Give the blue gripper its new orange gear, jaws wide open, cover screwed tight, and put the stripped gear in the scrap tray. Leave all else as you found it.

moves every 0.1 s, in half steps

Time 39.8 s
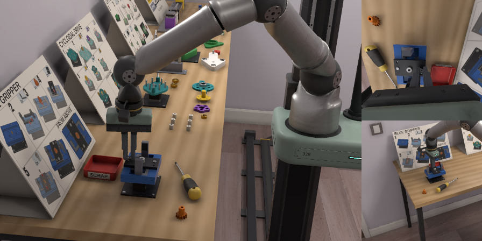C523 R474670578500600500401500486007e553567590

R500500500500390500500
R500500500500390500500
R500500500500392500500
R500500500498392499500
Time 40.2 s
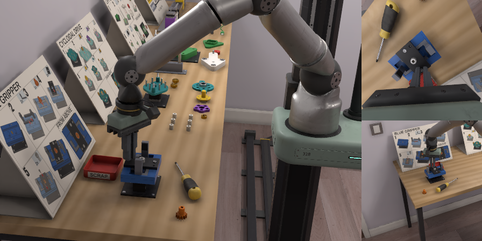C523 R474670578500600500444500417007e550565597

R500500500498390499500
R500500500500390500500
R500500500500390500500
R500500500500392500500
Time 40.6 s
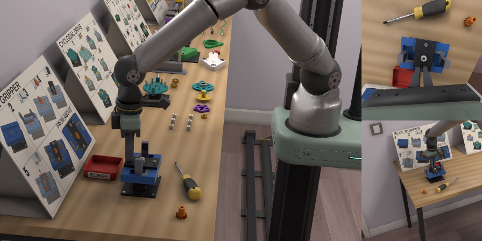C523 R474670578500600500525500403007e547563604

R500500500500392500500
R500500500500392500500
R500500500500390500500e482498536
R500500500500390500500
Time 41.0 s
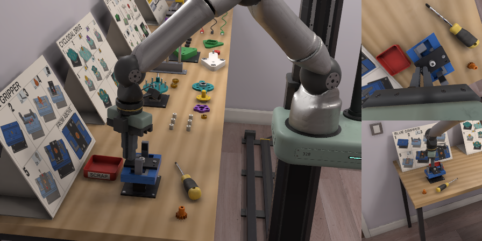C523 R474670578500600500583500444007e543563611

R500500500500390500500
R500500500500390500500
R500500500500392500500
R500500500500392500500
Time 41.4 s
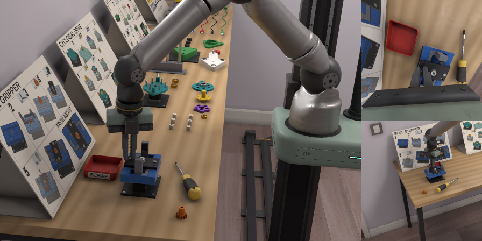C523 R474670578500600500597500525007e540563618

R500500500500390500500
R500500500500390500500
R500498500500392500500
R500498500500392500500
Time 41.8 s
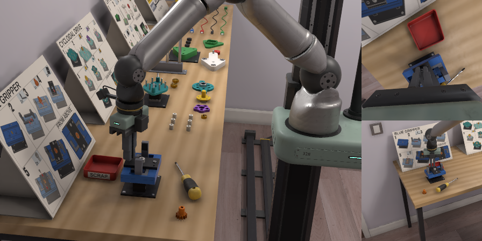C523 R474669578500600500537500593007e537564624

R500498500500398500500
R500500500501436498500
hold
R500500500500498500500
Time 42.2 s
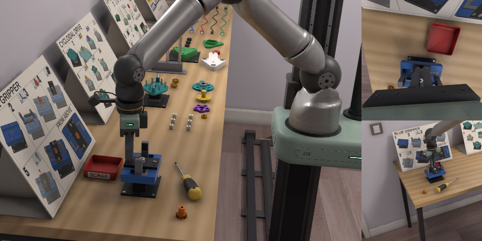C523 R474669578500600500489500599007e535566628

hold
hold
hold
R500502500500500500510
R500502500500500500509
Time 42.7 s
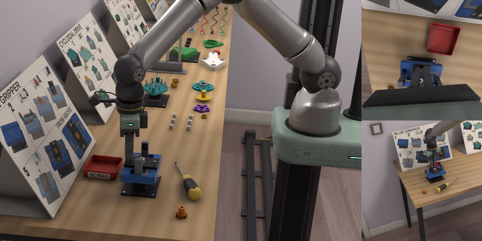C523 R474669578500600500489500599018e535566628

hold
hold
R500500500500508500500
R500496500500546500500
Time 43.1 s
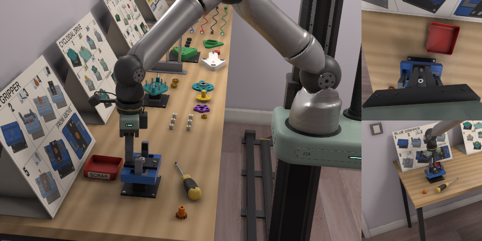C523 R474669578500600500496500600016e535566628

R500492500500588500500
R501488498500606500500
R500484500500610500500
R500484500500610500500
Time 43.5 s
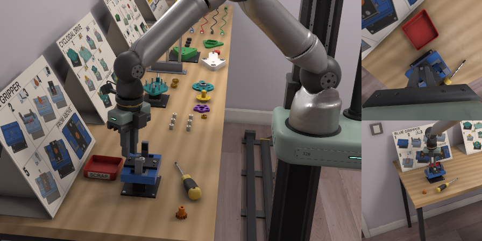C523 R474666578500600500569500572016e539563622

R500486500500608500500
R507492498500608500500
R513498499502610501500e519490477
R518500498502610501500e522490476
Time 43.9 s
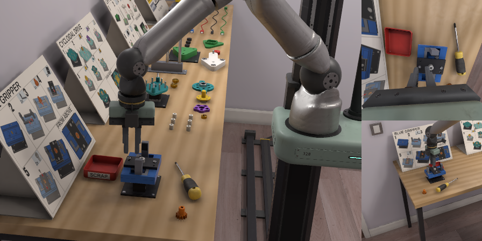C523 R476665577500600500600500508016e543560617

R522502500500610500500
R527500497500608500500
R529502498500608500500
R529504496500610500500
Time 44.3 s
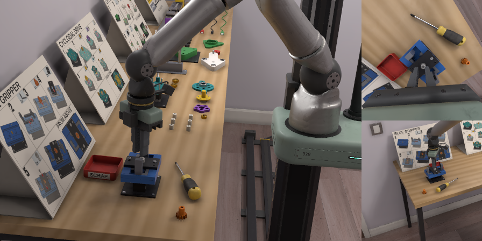C523 R482666577500600500565500424016e550558610

R529502496500610500500
R529502498500608500500
R527502497500608500500
R523500496500608500500
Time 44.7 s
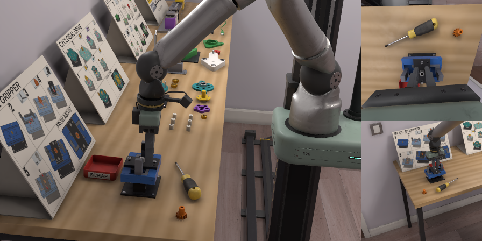C523 R488666576500600500487500401016e557556604

R520500499500610500500
R513504499500610500500
R509506499500610500500
R503510499500608500500
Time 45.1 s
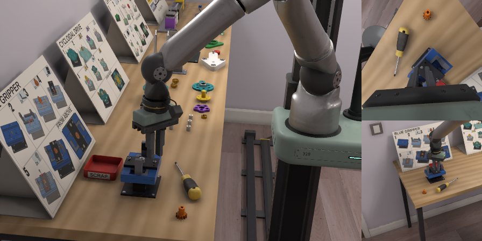C523 R491667576500600500418500443016e562556597

R500512500500608500500
R500516500500610500500
R500514500500610500500
R500512500500608500500
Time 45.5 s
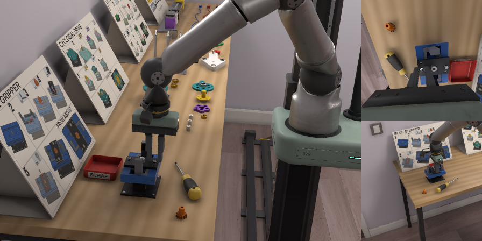C523 R491670576500600500403500523016e564560589

R500508500500602500500
R500504500500562500500
R500502500500520500500
hold
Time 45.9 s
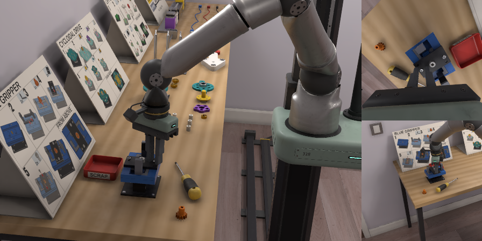C523 R491671576500600500419500558016e566562585

hold
R500500500500500500500
R500498500500500500484
hold
hold
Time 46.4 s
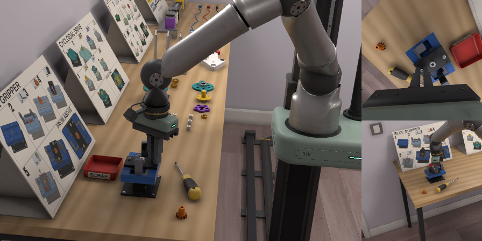C523 R491671576500600500419500558007e566562585

hold
R500500500500492500500e496494509
R500500500500454500500
R500500500500412500500
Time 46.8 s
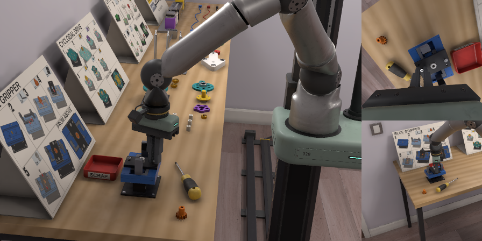C523 R491671576500600500407500537007e565561587

R499500502500394500500
R499500502500392500500
R499500502500392500500
R500500500500390500500
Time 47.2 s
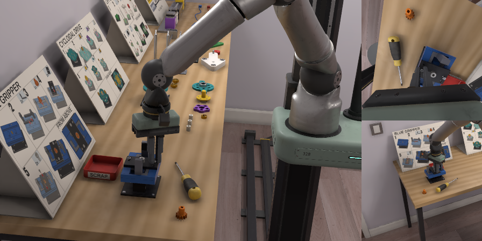C523 R491671576500600500410500456007e562558594

R500500500500390500500
R499500502500390500500
R499500502501392498500
R499500502501392498500
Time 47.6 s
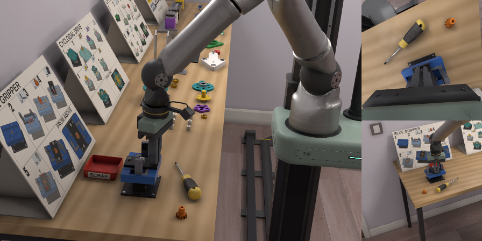C523 R491671576500600500473500404007e558556601

R500500500500390500500
R500500500500390500500
R500500500500390500500
R500500500500392500500
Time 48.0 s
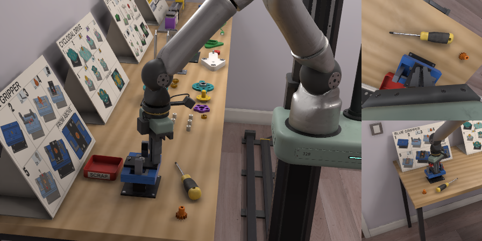C523 R491671576500600500553500416007e555555607

R500500500500392500500
R500500500500390500500
R500500500501390498500
R500500500501392498500
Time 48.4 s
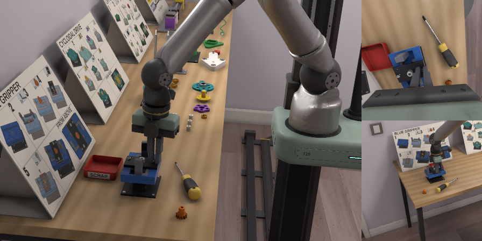C523 R491670576500600500596500473007e551555613

R500500500498392499500e479502537
R500500500498390499500
R500500500500390500500
R500500500500392500500
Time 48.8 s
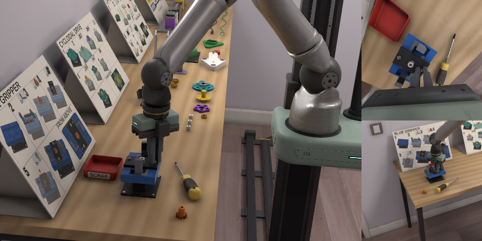C523 R491670576500600500579500562007e547556620

R500500500500392500500
R500500500500390500500
R500500500500392500500
R500498500500398500500
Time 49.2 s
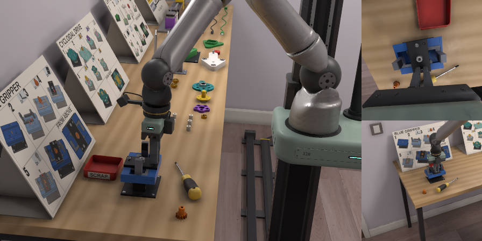C523 R491670576500600500518500598007e543558627

R500498500500436500500
hold
hold
hold
